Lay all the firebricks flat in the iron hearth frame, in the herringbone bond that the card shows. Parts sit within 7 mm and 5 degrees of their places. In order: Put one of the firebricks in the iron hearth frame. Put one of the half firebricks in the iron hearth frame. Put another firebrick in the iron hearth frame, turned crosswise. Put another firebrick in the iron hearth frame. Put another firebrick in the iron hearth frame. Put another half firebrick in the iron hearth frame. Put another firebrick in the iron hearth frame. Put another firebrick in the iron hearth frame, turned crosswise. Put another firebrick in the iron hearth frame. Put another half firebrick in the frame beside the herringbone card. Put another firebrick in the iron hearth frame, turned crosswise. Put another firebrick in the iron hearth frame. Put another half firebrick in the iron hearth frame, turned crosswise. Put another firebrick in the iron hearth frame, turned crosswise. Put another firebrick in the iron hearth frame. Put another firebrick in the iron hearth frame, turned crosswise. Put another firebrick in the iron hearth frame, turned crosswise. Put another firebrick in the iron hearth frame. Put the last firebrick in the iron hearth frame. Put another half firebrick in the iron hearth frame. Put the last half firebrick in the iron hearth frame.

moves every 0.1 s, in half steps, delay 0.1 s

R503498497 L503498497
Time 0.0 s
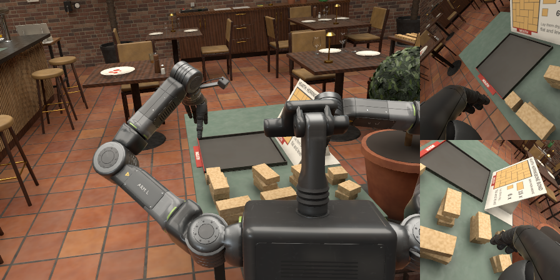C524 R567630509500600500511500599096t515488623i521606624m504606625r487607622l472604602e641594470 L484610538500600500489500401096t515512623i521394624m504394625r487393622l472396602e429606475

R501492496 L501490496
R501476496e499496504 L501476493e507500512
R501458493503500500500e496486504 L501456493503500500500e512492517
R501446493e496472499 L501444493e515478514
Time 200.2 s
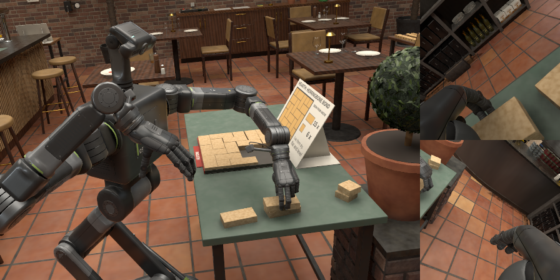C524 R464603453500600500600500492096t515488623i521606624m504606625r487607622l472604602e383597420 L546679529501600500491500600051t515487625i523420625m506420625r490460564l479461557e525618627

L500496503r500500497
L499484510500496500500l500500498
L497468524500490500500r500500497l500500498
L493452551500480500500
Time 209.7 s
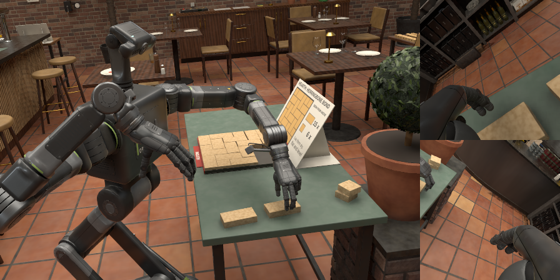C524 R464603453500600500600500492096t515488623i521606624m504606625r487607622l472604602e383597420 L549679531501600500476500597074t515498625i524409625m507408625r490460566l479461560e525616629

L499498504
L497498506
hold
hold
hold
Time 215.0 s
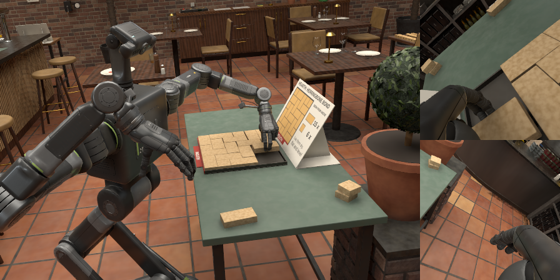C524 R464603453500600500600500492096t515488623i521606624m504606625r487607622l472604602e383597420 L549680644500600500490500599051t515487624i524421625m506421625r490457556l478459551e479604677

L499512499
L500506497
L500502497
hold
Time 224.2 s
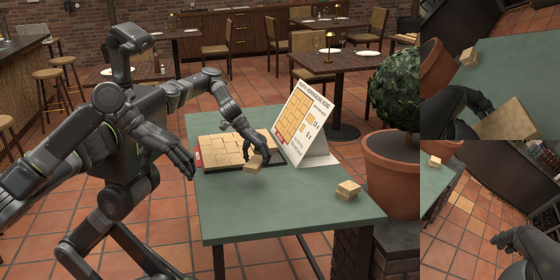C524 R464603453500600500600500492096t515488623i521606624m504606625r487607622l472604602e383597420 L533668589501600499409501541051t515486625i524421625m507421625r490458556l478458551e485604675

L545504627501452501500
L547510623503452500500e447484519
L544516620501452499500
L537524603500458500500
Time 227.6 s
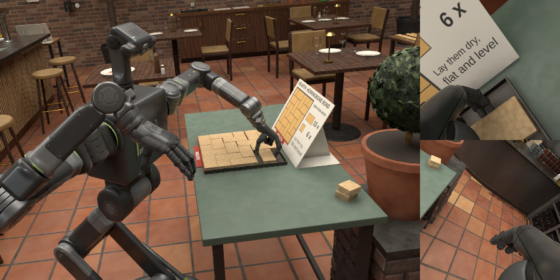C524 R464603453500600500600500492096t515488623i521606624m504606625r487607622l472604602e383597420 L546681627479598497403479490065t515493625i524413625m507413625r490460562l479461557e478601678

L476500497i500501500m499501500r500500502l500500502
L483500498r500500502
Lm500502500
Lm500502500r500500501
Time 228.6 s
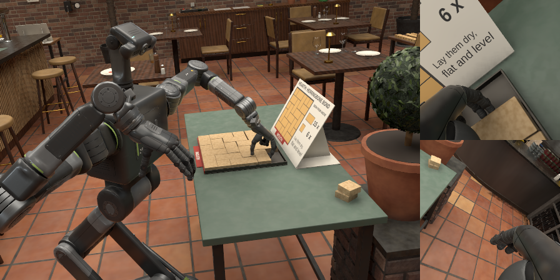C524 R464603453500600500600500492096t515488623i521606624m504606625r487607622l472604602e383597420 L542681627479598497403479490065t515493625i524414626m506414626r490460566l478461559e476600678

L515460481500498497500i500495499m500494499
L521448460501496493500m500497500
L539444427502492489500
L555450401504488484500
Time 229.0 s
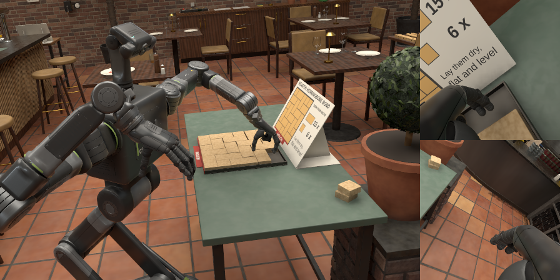C524 R464603453500600500600500492096t515488623i521606624m504606625r487607622l472604602e383597420 L545673622482598497402482488074t515497625i524409625m506408625r490460566l478461559e477601678

L567462382504486481500e613538444
L572472382504486481500e616538425
L578478384504486481500e616536408
L580488386504484484500e610538397
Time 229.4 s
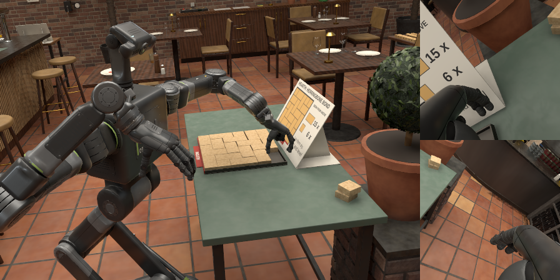C524 R464603453500600500600500492096t515488623i521606624m504606625r487607622l472604602e383597420 L561666597495600499403495477074t515497625i524409625m506408625r490460566l478461559e503610663

L584490387502484489500e600528388
L588492388503486494500
L591496394501486499500
L594500396500486500500
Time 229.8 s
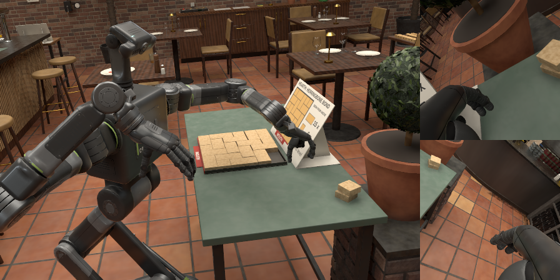C524 R464603453500600500600500492096t515488623i521606624m504606625r487607622l472604602e383597420 L578664575500600500405500467074t515497625i524409625m506408625r490460566l478461559e521615639

L597504402499486499500e553508364
L599508406500486497500e542502359
L593512418500486497500e528500362
L588518426500488497500e515502361
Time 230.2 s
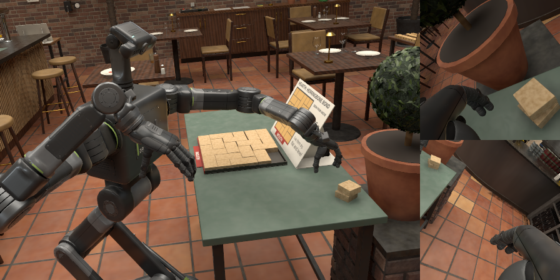C524 R464603453500600500600500492096t515488623i521606624m504606625r487607622l472604602e383597420 L595666557499600500409499459074t515497625i524409625m506408625r490460566l478461559e528616618

L575522444500490497500
L558530458500494497500
L537526478499496499500
L517516494
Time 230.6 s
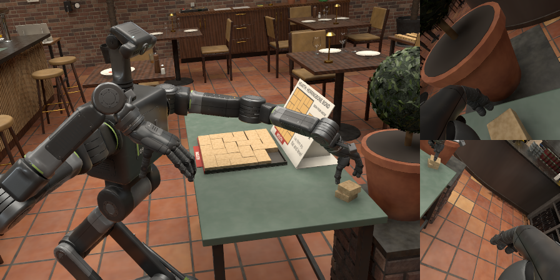C524 R464603452500600500600500492096t515488623i521606624m504606625r487607622l472604602e383597420 L608671546499600500411500453074t515497625i524409625m506408625r490460566l478461559e529616592

hold
L500500506500500497500
hold
hold
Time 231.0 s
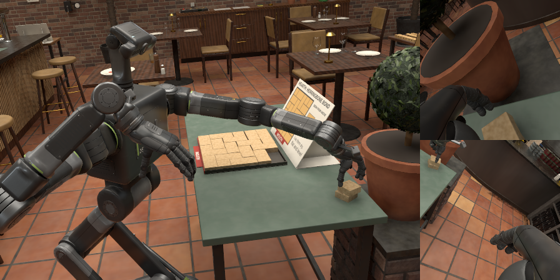C524 R464603453500600500600500492096t515488623i521606624m504606625r487607622l472604602e383597420 L610672545500600500412500453074t515497625i524409625m506408625r490460566l478461559e529617587

L502522504t500498500i500504500m500503500
L502542507t500492500i500509500m500508500
L500542508t500489500i500513500m500512500
L500518506t500489500i500513500m500512500
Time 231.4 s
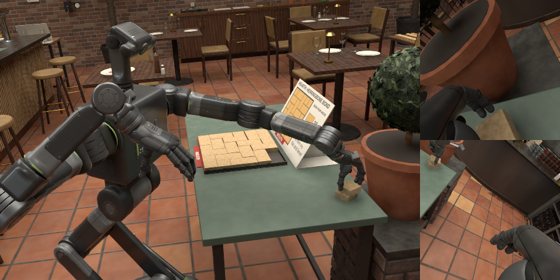C524 R464603452500600500600500492096t515488623i521606624m504606625r487607622l472604602e383597420 L610677546500600500412500453063t515493625i524415625m506414626r490460566l478461559e528619586

Lt500490500i500505500m500511500
L499500501t500497500i500502500m500502499
Lt501485498i499507499m500506498r500500498l501500498
Lt502473495i499513498m500511496r500500497
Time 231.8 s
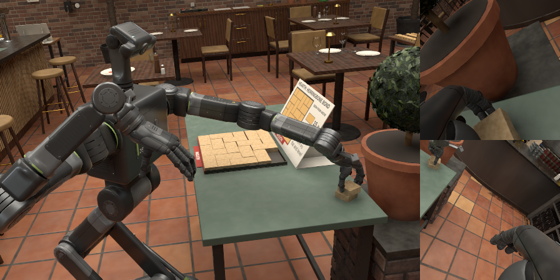C524 R464603453500600500600500492096t515488623i521606624m504606625r487607622l472604602e383597420 L610679546500600500412500453054t515489625i524420625m506420626r490460566l478461559e528620586

Lt502470494i499515498m500514497l501500497
Lt502469493i499517497m500516496r500500497
L500496503r500500497l500500498
L493484507500504500500m499516496l500500498
L482466519499512499500t503469493r500500497l500500498
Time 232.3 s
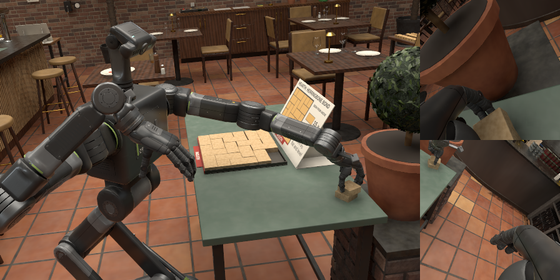C524 R464603452500600500600500492096t515488623i521606624m504606625r487607622l472604602e383597420 L610679546500600500412500453051t515487624i524421625m507421625r490460562l479460556e528621586

L469454536499524499500
L452454554500536500500r500499497l500499498e505482636
L441460563500546500500
L433464574499554501500
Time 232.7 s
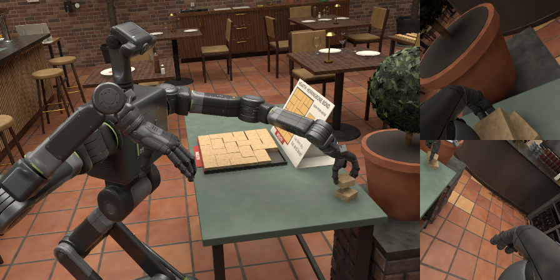C524 R464603452500600500600500492096t515488623i521606624m504606625r487607622l472604602e383597420 L605672552501600500406501466051t515487625i524421625m506421625r490460559l479460554e529619605

L426472585500562503500r500499499l500499498
L424476593501566501500
L425480597500568500500
L430484599499566501500r499499499
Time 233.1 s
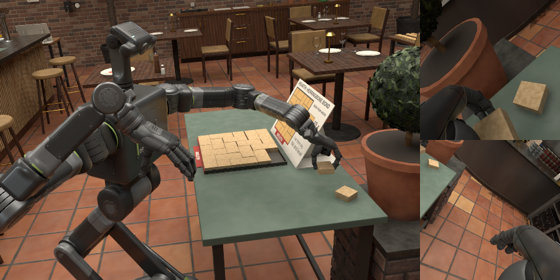C524 R464603453500600500600500492096t515488623i521606624m504606625r487607622l472604602e383597420 L591667567501600500400501506051t515487625i524421625m506421625r490458557l478459551e522616635

L433488598499566501500
L434492600499568501500
L438494601500568500500
L443498605500568500500
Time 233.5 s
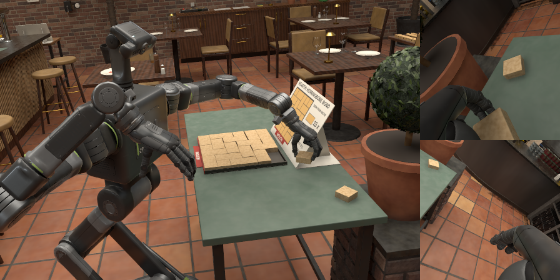C524 R464603453500600500600500492096t515488623i521606624m504606625r487607622l472604602e383597420 L576665589500600500416500554051t515487625i524421625m506421625r490458556l478459551e502610663

L446500605500568500500
L448506608499568501500
L451510608499566501500
L456520609500566500500
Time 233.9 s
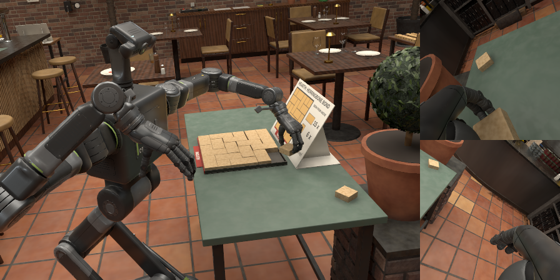C524 R464603453500600500600500492096t515488623i521606624m504606625r487607622l472604602e383597420 L566666608500600500444500583051t515487625i524421625m506421625r490458556l478459551e491606671

L461528606500564500500
L472538586500552500500
L483542556499534501500
L492532526500518500500
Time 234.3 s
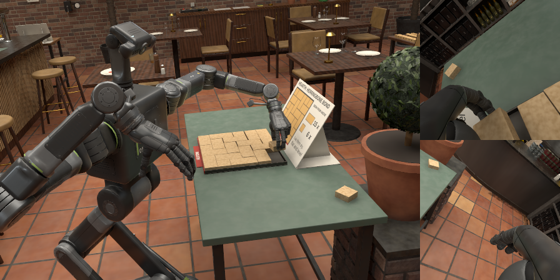C524 R464603453500600500600500492096t515488623i521606624m504606625r487607622l472604602e383597420 L558672629501600500485500599051t515487625i524421625m506421625r490458556l478459551e487605674

L497514509500506500500
hold
hold
hold
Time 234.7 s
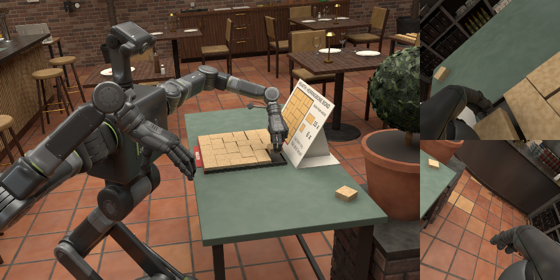C524 R464603453500600500600500492096t515488623i521606624m504606625r487607622l472604602e383597420 L557676631501600499490501599051t515487625i524421625m506421625r490458556l478459551e487605673

hold
hold
L501496496
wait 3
L499510499501502501500
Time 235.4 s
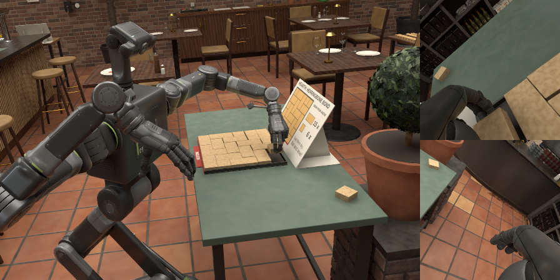C524 R464603453500600500600500492096t515488623i521606624m504606625r487607622l472604602e383597420 L558676631501600499490501599051t515487625i524421625m506421625r490458556l478459551e487605673

L497524497
L497532497
L497528497
L497520497
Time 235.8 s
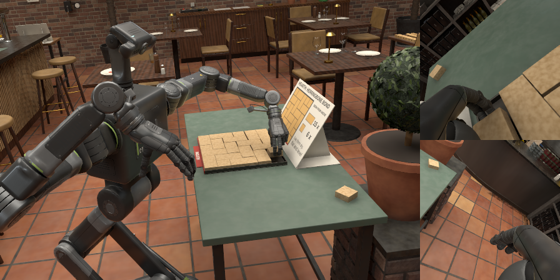C524 R464603453500600500600500492096t515488623i521606624m504606625r487607622l472604602e383597420 L557680631500600500490500600051t515487625i524421625m506421625r490458556l478459551e489606673

L499514499
L500508500
L501504499
hold
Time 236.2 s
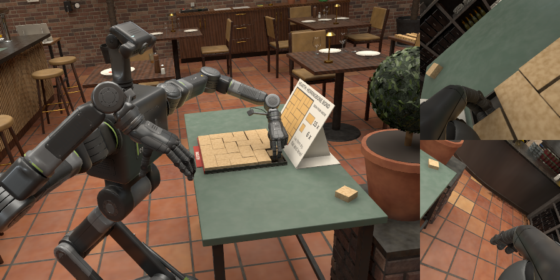C524 R464603453500600500600500492096t515488623i521606624m504606625r487607622l472604602e383597420 L557684631500600500490500600051t515487625i524421625m506421625r490458556l478459551e489607672

hold
hold
L499500499t501484498i499509499m500508499
L499500499500498500500t501500500i500501500m500501500
Lt500501500i500499500m500499500
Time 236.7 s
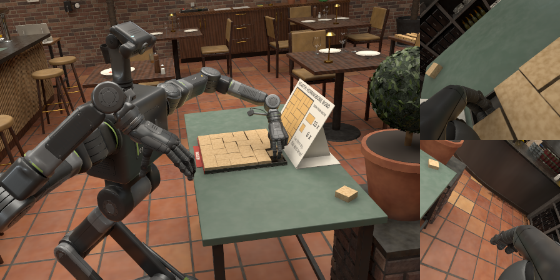C524 R464603453500600500600500492096t515488623i521606624m504606625r487607622l472604602e383597420 L557684631500600500490500600053t515488625i524421625m506421625r490458556l478459551e489607672

L499498499503500500500t500501500i500498500m500498500
L500492497513500501500t500501500i500498500m500498500
L500486494524500503500t500502500i500497500m500497500
L501484493530500503500t500505500i500494500m500495500r500500503l500500502
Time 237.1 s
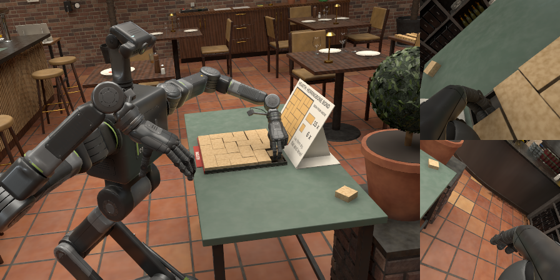C524 R464603453500600500600500492096t515488623i521606624m504606625r487607622l472604602e383597420 L557683631499600508490492599058t515490625i524418625m506418625r490458556l478459551e489607672

L501486493530500503500t500503500i500496500r500501504l500501503
L502490504520500502500t500501500m500498500r501503504l501502506
L499494516r500501505
L498498526r500501505l500500503
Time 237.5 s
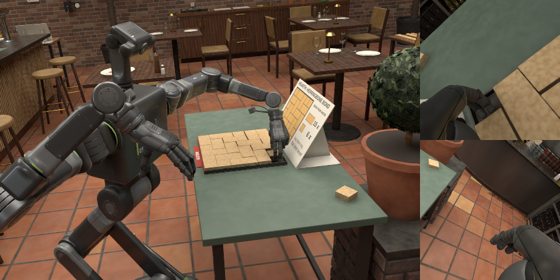C524 R464603453500600500600500492096t515488623i521606624m504606625r487607622l472604602e383597420 L557681631498598522490478597064t515493625i524414625m506414625r490460561l478460556e491607671

L497498527r500499503l500500502
L496498521r500500502l500500502
L498498514r500500502
L499500507
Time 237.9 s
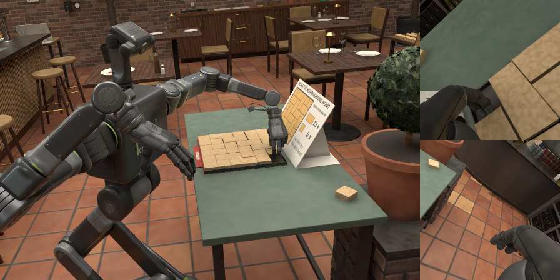C524 R464603453500600500600500492096t515488623i521606624m504606625r487607622l472604602e383597420 L556681636498598522490478597064t515493625i524414625m506414625r490460565l478460559e489606672

hold
Ll501501501
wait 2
L501490496t500505500i499494500m500494500
L502478489m500493500
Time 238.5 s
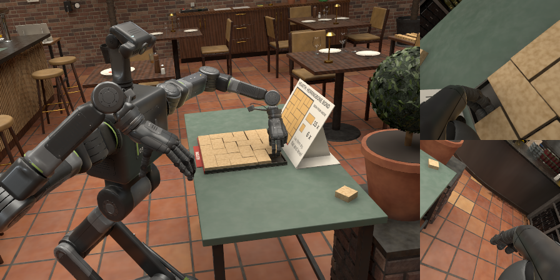C524 R464603453500600500600500492096t515488623i521606624m504606625r487607622l472604602e383597420 L556681637498598522490478597064t515493625i524414625m506414625r490460566l479461560e489606673

L506464473497496500500m500495500
L513454454493494499500i500499500m500499500
L524454424489488498500
L536462397484484496500m500501500
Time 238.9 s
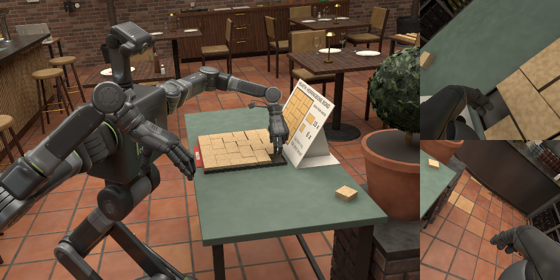C524 R464603453500600500600500492096t515488623i521606624m504606625r487607622l472604602e383597420 L558674631498598518487481597075t515498625i523408625m507408626r490460566l479461560e490606672

L545474378481480496500
L554482375480480495500
L558488376481478496500
L561492379484478496500
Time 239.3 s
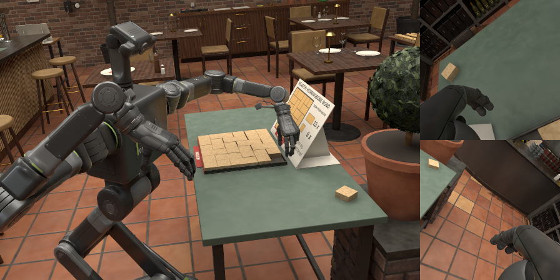C524 R464603453500600500600500492096t515488623i521606624m504606625r487607622l472604602e383597420 L567669607498600506474494596075t515498625i524408625m506409626r490460566l479461560e500611665

L564498379490478496500e564522437
L567502382496480496500
L571504383500480497500
L574508386501478499500
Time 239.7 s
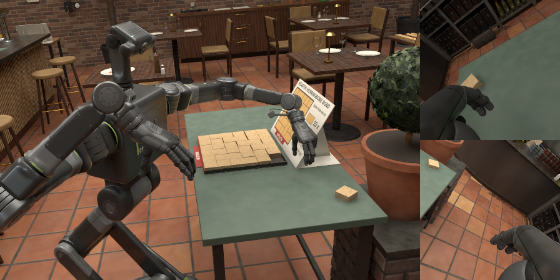C524 R464603453500600500600500492096t515488623i521606624m504606625r487607622l472604602e383597420 L578669586499600500462500592075t515498625i524408625m506409626r490460566l479461560e510615654

L578510387501478499500
L580516391500478497500e560508383
L583522397500480497500
L582526407500480497500
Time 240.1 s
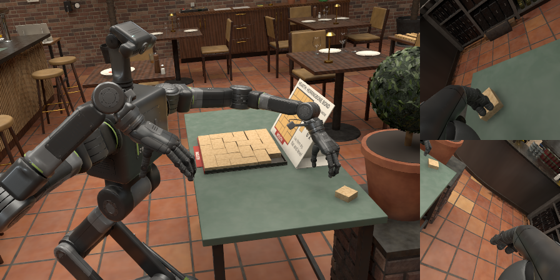C524 R464603453500600500600500492096t515488623i521606624m504606625r487607622l472604602e383597420 L593671563499600500449500586075t515498625i524408625m506409626r490460566l479461560e523618633

L566532430501484499500
L545534455501490499500
L522524482
L508510497500498497500
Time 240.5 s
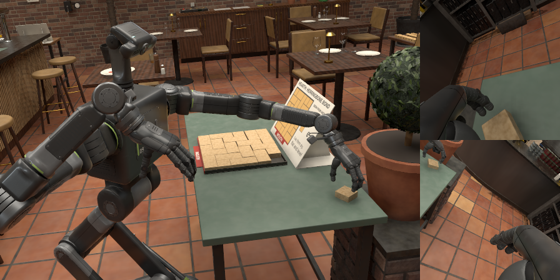C524 R464603452500600500600500492096t515488623i521606624m504606625r487607622l472604602e383597420 L607678547499600500440499580075t515498625i524408625m506409626r490460566l479461560e529621606

hold
hold
hold
L499498501
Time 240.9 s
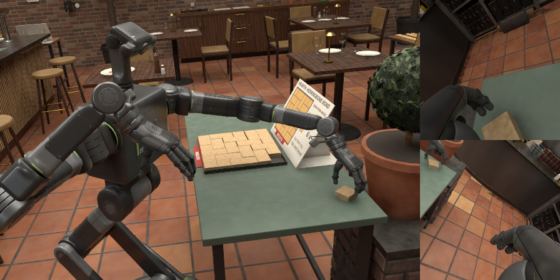C524 R464603453500600500600500492096t515488623i521606624m504606625r487607622l472604602e383597420 L608679547500600500439500579075t515498625i524408625m506409626r490460566l479461560e529621606

L499500501t500498500i500503500m500503500
L499516501t500493500i500509500m500508500
L500530500t500489500i500513500m500512500
L500530500t500489500i500512500m500512500
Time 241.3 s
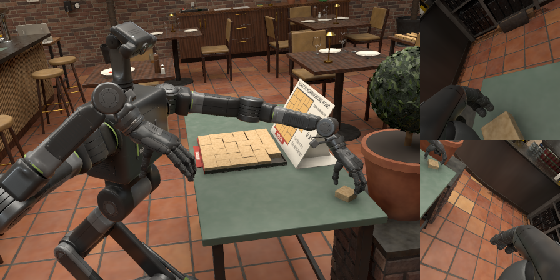C524 R464603453500600500600500492096t515488623i521606624m504606625r487607622l472604602e383597420 L608681547500600500439500579065t515494625i524414625m506414626r490460566l479461560e528623605

L500518500t500490500i500507500m500510500
Lt500497500i500501500m500502499
Lt501485498i499506499m500506498r500500498l500500498
Lt502473495i499512498m499511496r500500497
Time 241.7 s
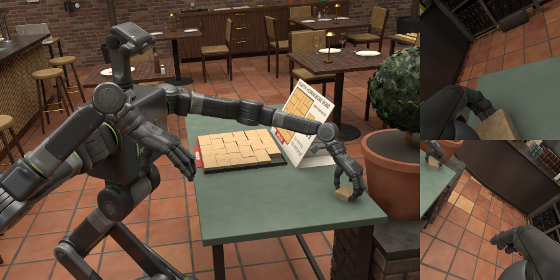C524 R464603452500600500600500492096t515488623i521606624m504606625r487607622l472604602e383597420 L608684546500600500439500579054t515489625i524420625m507420626r490460566l479461560e528624604

Lt502470494i499514498m499514496r500500497l501500497
Lt502469493i499517497m499516496r500500497
L493486507501502499500r500500497l501499497
L482464516503504500500r500500497
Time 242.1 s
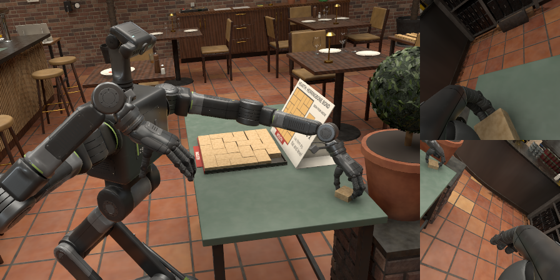C524 R464603452500600500600500492096t515488623i521606624m504606625r487607622l472604602e383597420 L607684547500600501439500580051t515487624i524421625m506421625r490460562l479461556e528624605

L462442535504510504500m500516496r500500497l500500498
L434434559507516507500r500500497l500500498e489462605
L414444584512520508500
L407456597513522509500r500499498l500499498
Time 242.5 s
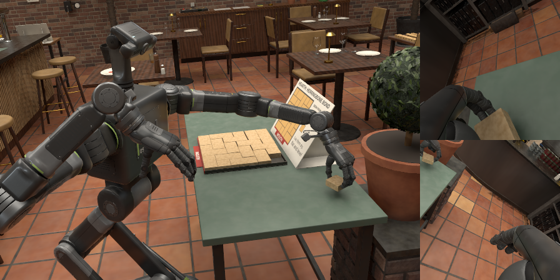C524 R464603453500600500600500492096t515488623i521606624m504606625r487607622l472604602e383597420 L599675555498600505446495584051t515487624i524421625m507421625r490460559l479461554e528620617

L410468602513524509500
L413476608512526508500
L416482613506526505500r499499499l500499499e440482605
L419488619503526503500e430480604
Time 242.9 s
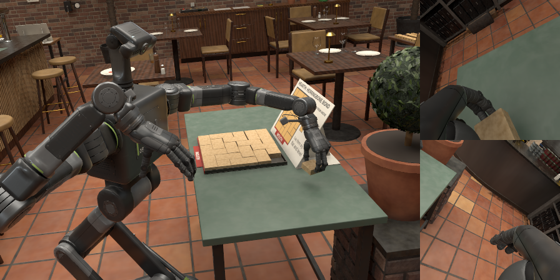C524 R464603453500600500600500492096t515488623i521606624m504606625r487607622l472604602e383597420 L581669575495599514460486591051t515487624i524421625m507421625r490459558l479460552e520615640

L423492620501526501500e428476594
L428498624501526501500t503469493r500499499l500499499
L435502625500524503500
L442510626500524503500
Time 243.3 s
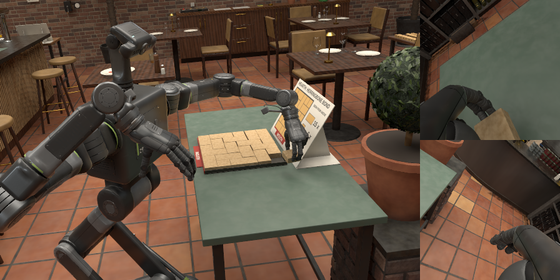C524 R464603453500600500600500492096t515488623i521606624m504606625r487607622l472604602e383597420 L566669603498599515478484596051t515487624i524421625m507421625r490458556l478458551e502610663

L454518608500520503500
L470526579499516501500
L485524546
L495514520501504501500
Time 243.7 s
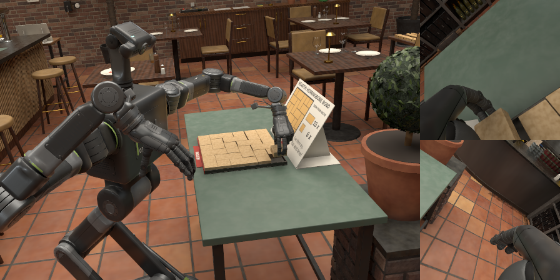C524 R464603453500600500600500492096t515488623i521606624m504606625r487607622l472604602e383597420 L559673620499599515489485598051t515487624i524421625m507421625r490458556l478458551e493608670

hold
hold
hold
L501508496
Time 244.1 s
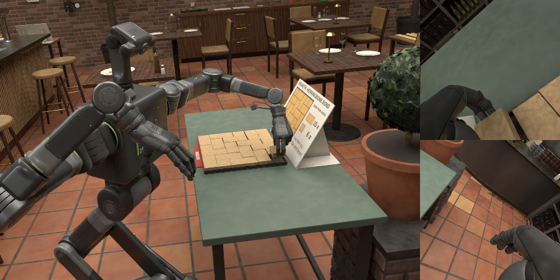C524 R464603453500600500600500492096t515488623i521606624m504606625r487607622l472604602e383597420 L559674620499599516490484598051t515487624i524421625m507421625r490458556l478458551e493608670

L503518494500498500500
L501522496
L497514500
L494508500
